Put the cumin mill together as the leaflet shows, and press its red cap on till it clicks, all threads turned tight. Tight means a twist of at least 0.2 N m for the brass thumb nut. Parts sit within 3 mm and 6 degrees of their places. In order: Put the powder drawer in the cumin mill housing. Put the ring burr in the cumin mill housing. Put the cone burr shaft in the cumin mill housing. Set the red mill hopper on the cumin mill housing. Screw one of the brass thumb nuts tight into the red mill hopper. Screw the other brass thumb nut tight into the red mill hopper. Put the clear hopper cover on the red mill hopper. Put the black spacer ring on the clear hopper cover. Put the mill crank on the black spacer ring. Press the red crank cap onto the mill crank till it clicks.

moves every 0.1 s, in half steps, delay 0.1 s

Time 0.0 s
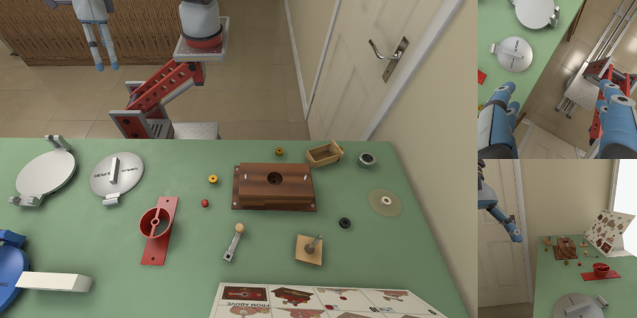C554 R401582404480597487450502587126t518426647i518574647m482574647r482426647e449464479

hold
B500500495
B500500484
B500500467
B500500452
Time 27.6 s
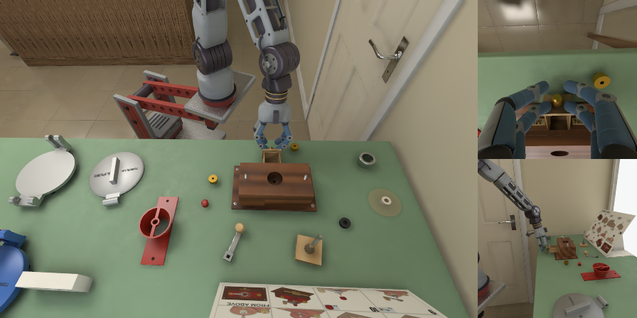C554 R522638361499597474600500495017t519482644i518515644m482516644r482484644e485516438

R497500447t500496501i500506502m500505502r500495502
R498500452
R499498459t500496501
R498498470m500503501
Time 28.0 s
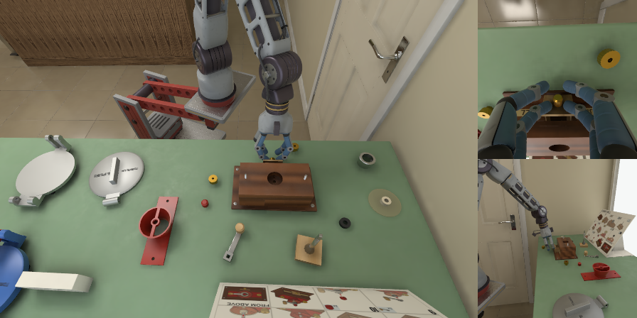C554 R522638351499597474600500495025t519479646i518520646m482520646r482480646e487518431

R499500480
R499500490
hold
hold
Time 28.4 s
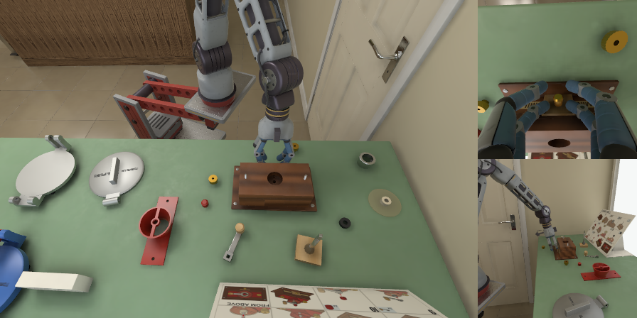C554 R522638348499597474600500496028t519478646i518521646m482521646r482479646e487519430

R500484513t500498500i500503500m500503500r500496500
R505468525500502497500t500494500i500506500m500508500r500492500
R522452526501514492500t500491500i500509500m500510500r500490500
R544446515501528483500t500490500i500511500m500511500r500490500
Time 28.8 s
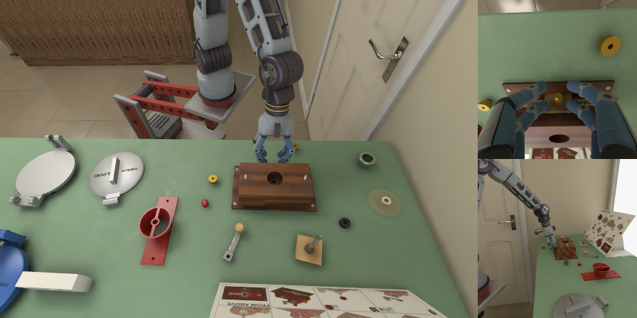C554 R522633351500597474600499494035t519474646i518525646m482526646r482474646e485517435

R567450508505548469500t500490500i500512500m500510500r500490500
R584462502509566458500t500491500i500510500m500509500r500491500
R595472500513574454500
R598480500516576452500
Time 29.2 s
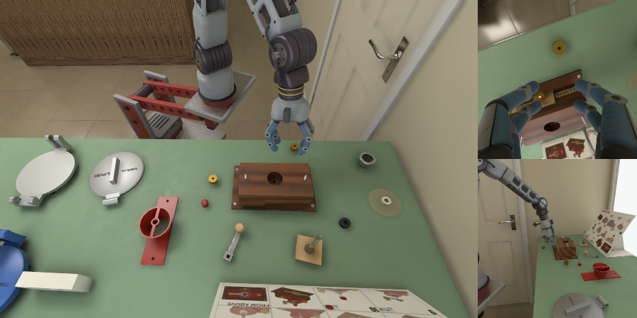C554 R538624352513596476587478456060t519462646i518538647m482538646r482462646e486516437

R599486499522576452500
R598490497525574452500
R601494498528574452500
R601498498532572454500
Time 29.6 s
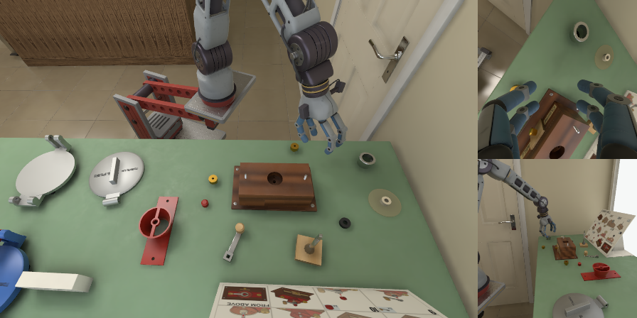C554 R559620352532592479540466415064t519460646i518540646m482540646r482461646e491518433

R600504496536570453500
R600510496539568456500
R597518496536556462500
R590526497528542471500
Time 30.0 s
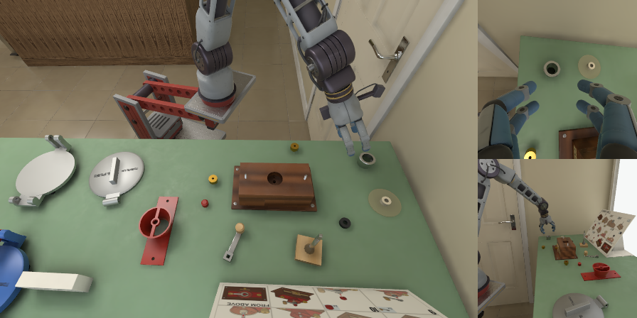C554 R581621352550585481484488402064t519460646i518540646m482540646r482461646e499522427

R561532495517524483500
R533532495
R513522497
R506512500499500498500
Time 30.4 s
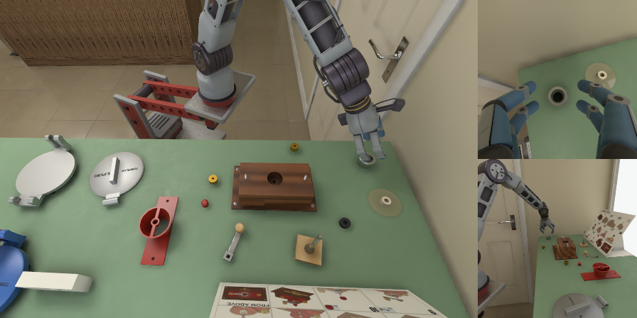C554 R593627351556581482469500405064t519460646i518540646m482540646r482461646e505526422

hold
R502502499
hold
hold
hold
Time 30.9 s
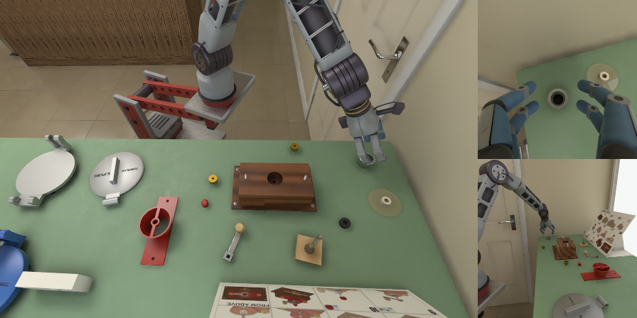C554 R593628351556581482469500405064t519460646i518540646m482540646r482461646e505526422

R506516498i500499500m500499500r500501500
R510532497t500506499i500491499m500491499r500509499
R515542495t500501500i500499500m500499500r500501500
R513538497t500504500i500495500m500495500r500505500
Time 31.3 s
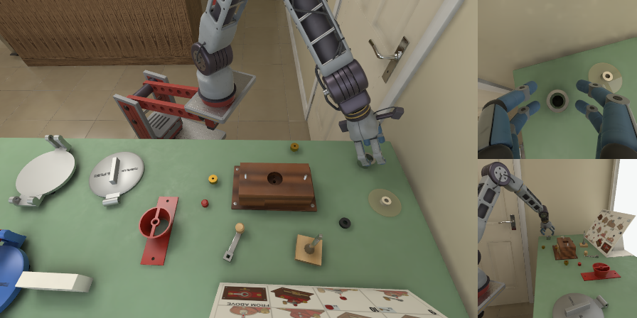C554 R595634350556581482469500405056t519463646i518535646m482535646r482465646e508529419

R510532497t500500501i500502501m500502501r500498501
R506524498i500501500
R504512499i500502500
Rm500501500
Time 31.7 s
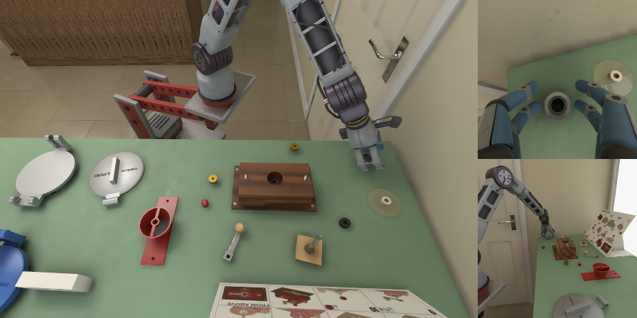C554 R597639350556581482469500405057t519463647i518536647m482536647r482464647e510531417

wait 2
Rm500489501r500510501
Rm500490501r500509501
Rm500490501r500510501
Rm500489500r500511500
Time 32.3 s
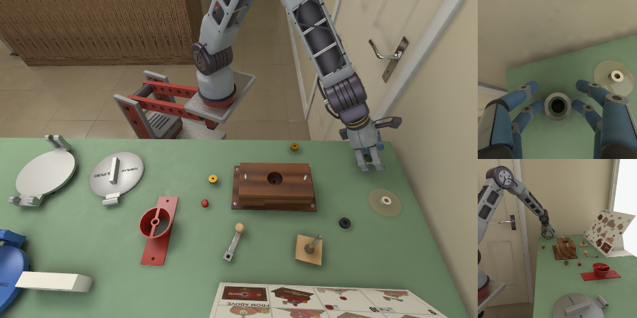C554 R597639350556581482469500405058t519463647i518537647m482530648r482470648e510531417

Rm500488499r500511499
Rr500512498
hold
hold
Rr500511498
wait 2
R500490500
R500478500
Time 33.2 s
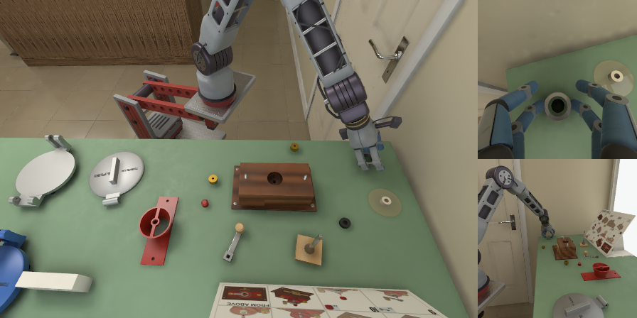C554 R597638350556581482469500405058t519463647i518537647m482529649r482472649e510531417

R500470500
R500470500
R500478500
hold
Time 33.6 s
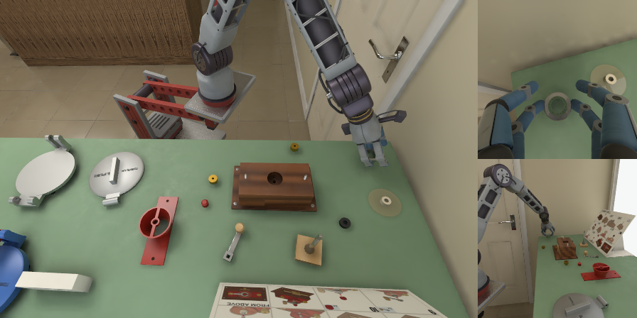C554 R597633350556581482469500405058t519463647i518537647m482529649r482472649e508529419

hold
hold
R486478496
R470458489500504500500
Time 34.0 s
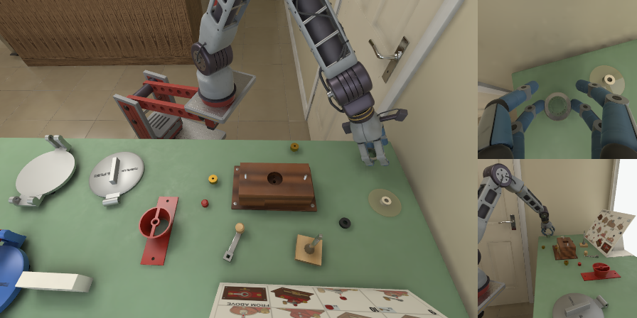C554 R596631350556581482469500405058t519463647i518537647m482529649r482472649e507529420

R445446482501510502500
R424450476500514503500
R410450472500518503500
R409456470501520502500
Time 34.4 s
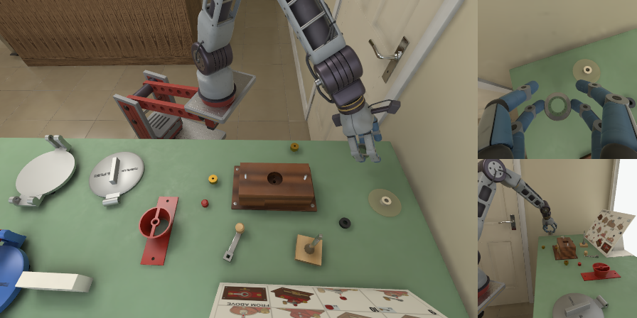C554 R581620345554581477460500408058t519463647i518537647m482529649r482472649e498523425

R406464470501520502500
R405466469500520503500
R403470470500520503500
R402474468498520501500
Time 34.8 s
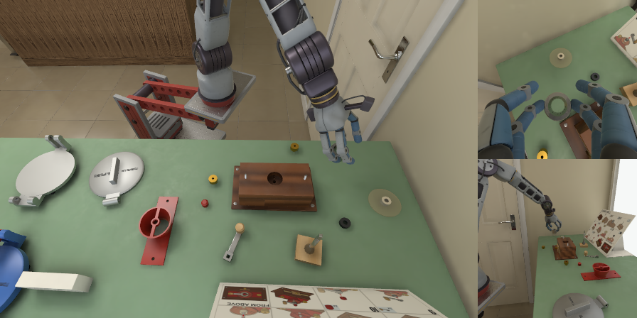C554 R561613338549582470447500415058t519463647i518537647m482529649r482472649e488519430

R402478468500520500500
R402482468500520500500
R400488467498520501500
R402496468497520500500
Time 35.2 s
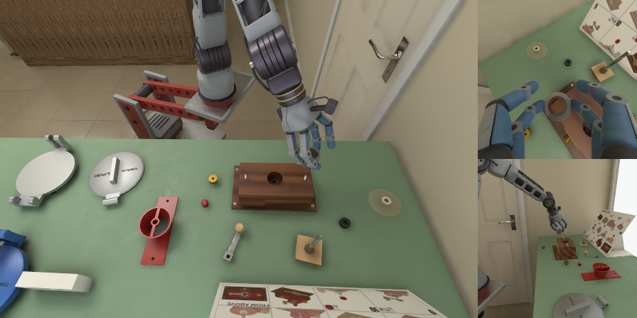C554 R539609331545581462436500423058t519463647i518537647m482529649r482472649e481516434

R409510470497516500500
R423524474500510500500
R452534484500506500500
R479534494
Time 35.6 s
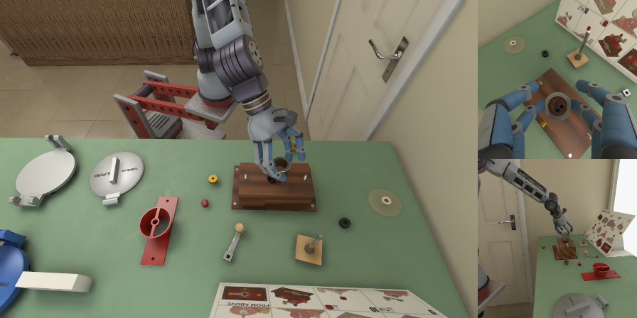C554 R523614325542580458429500429058t519463647i518537647m482529649r482472649e477517432

R494524500
R499512498
hold
hold
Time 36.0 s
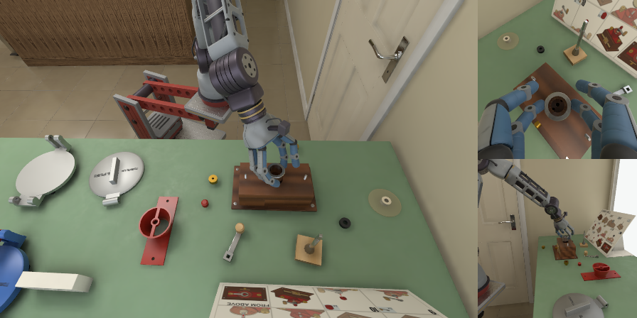C554 R523617325542580458429499429058t519463647i518537647m482529649r482472649e477517430

R498500501
hold
R500500500
hold
hold
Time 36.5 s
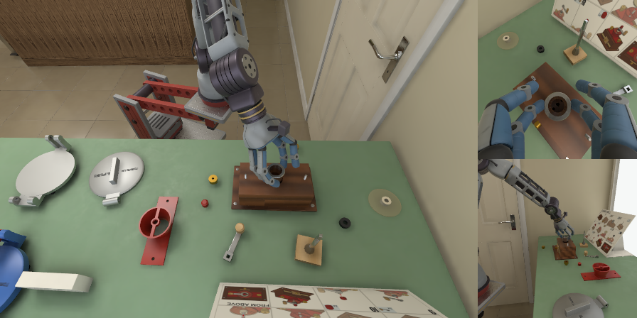C554 R523617325541580458429499429058t519463647i518537647m482529649r482472649e477517430

hold
R502504499503500500500
R503510497504500502500
R503516497504500502500
R502516499
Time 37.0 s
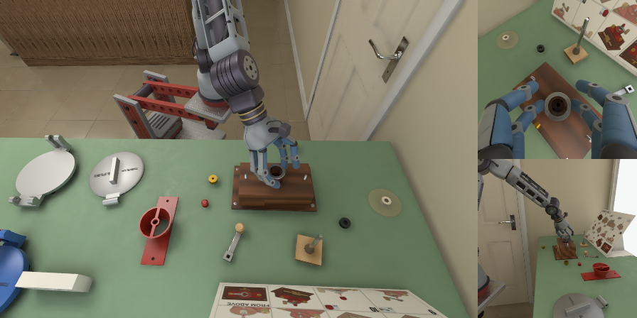C554 R523619325541582459429500429058t519463647i518537647m482529649r482472649e478518428

R500510500
hold
R500500500
hold
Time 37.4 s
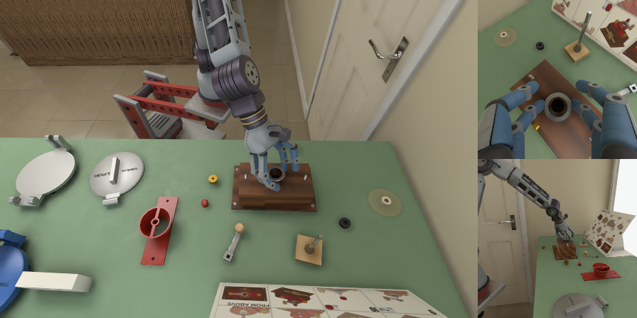C554 R523621325541582460429500429058t519463647i518537647m482529649r482472649e478518427

R500500500
R500506500
R500514500
hold
R500504500
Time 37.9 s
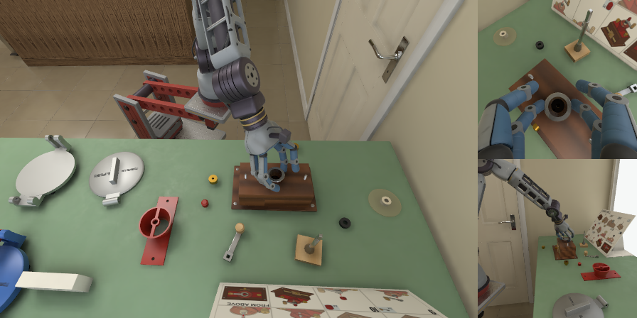C554 R523622325541582459429500429058t519463647i518537647m482529649r482472649e478518427

hold
hold
Rm500511500r500488500
Rm500513500r500487500
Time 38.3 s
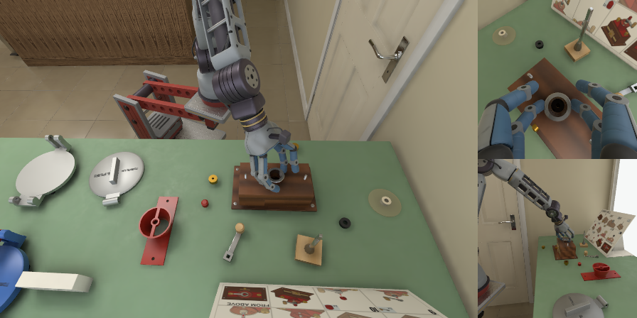C554 R523623325541582459429500429058t519463647i518537647m482529649r482471649e478518427

Rm500514500r500486500
Rm500514500r500486499
hold
Rm500503501r500501500
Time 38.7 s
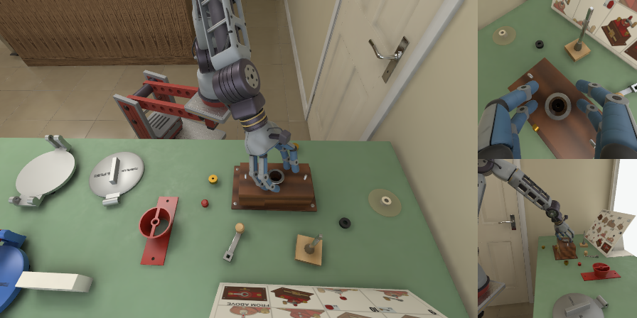C554 R523623325541582459429500429058t519463647i518537647m482544649r482454649e478518427

Rm500493501r500508501
Rm500491501r500509501
R500502500r500506500
hold
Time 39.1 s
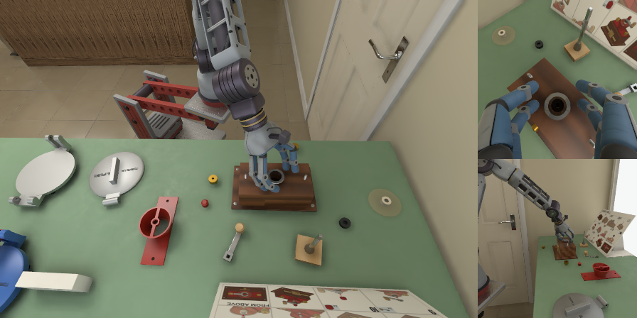C554 R523622325540582459429500429058t519463647i518537647m482540650r482462649e478518427

Rr500502500
hold
R501500502t500501500i500498500m500509497r500503498
R501480502t500506499i500492499m500503497r500508496
R502458496t500500499i500499500m500496497r500500498
R507440481500506500500t500498500i500502500
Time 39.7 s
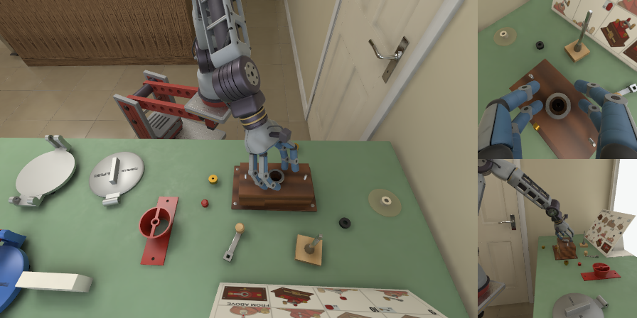C554 R523618325541582459429500429050t519467646i518532646m482542647r482468646e478518429

R516436460500512500500
R527442437499518498500
R535454418499522498500r500499500
R540468408497524500500
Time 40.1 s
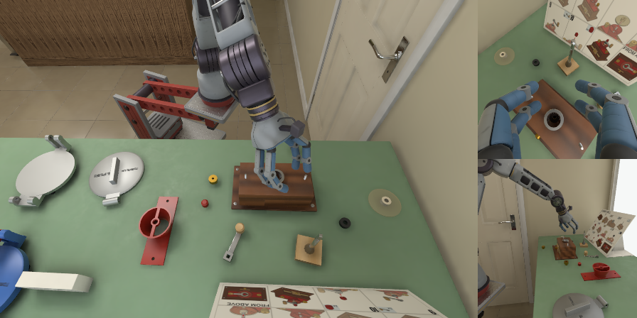C554 R528606312536582455421501438057t519463647i518536646m482537647r482464647e480519425

R540478405497524500500
R538496409496522498500
R533512419496520498500
R522526446
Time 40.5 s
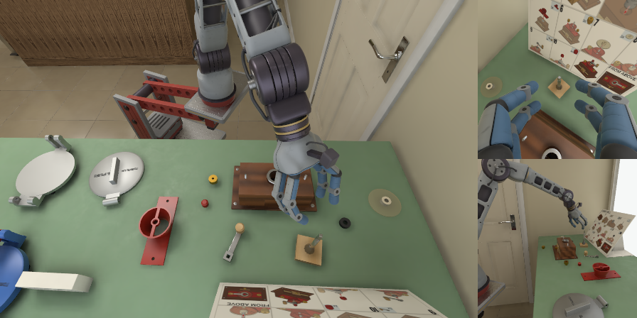C554 R536605293528581448412500452057t519463647i518536646m482537647r482464647e487527411

R512530474499504498500
R505522490
R502512496
R500504500
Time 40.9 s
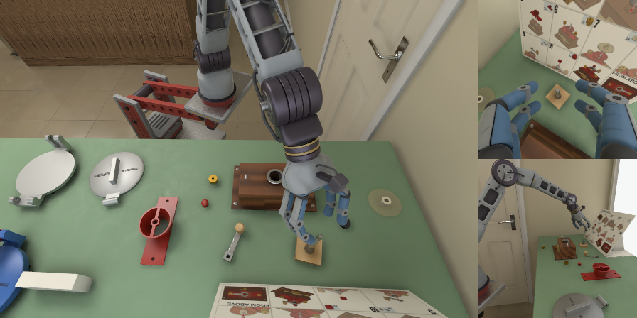C554 R538610289528580447412500453057t519463647i518536646m482537647r482464647e489530407

R500502500
hold
hold
R500500500
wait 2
R503508497t500504500i500497500m500496500r500504500
